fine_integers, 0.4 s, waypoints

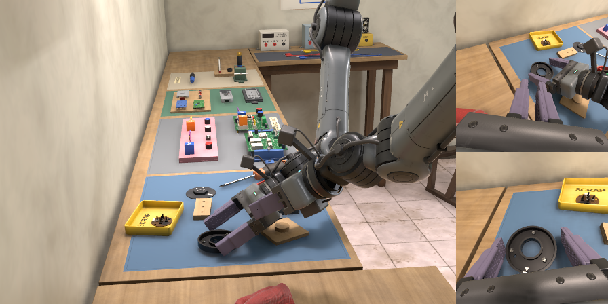R 399 20 23, 85 17 -50, 19 -98 0, 94. L 323 138 132, 63 -53 -57, -64 -77 0, 16. Base. Camera 425 1007 544, -5 -94 -33, -100 7 -4
39924,2025,2267,-26317,-2594,-15121,9393,32293,13767,13204,23822,-8644,12474,1598,0,0,0

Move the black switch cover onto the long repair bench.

39986,2170,2267,-26317,-2594,-15121,7293,32294,13827,13235,23886,-8573,12422,1598,-93,-65,0
